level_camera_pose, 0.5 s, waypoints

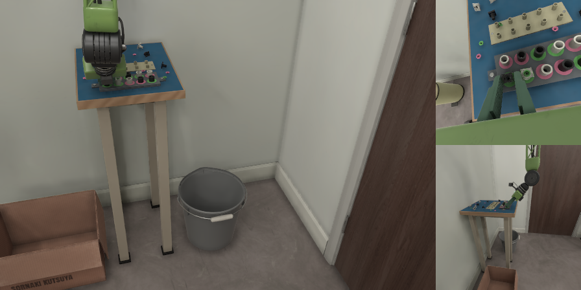R -315 581 1124, -19 74 64, 96 0 28, 23. Camera 1401, 2 58 81, 100 -4 0
R421645531481574564596500528023

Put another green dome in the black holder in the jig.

R421641531482576563596499528023
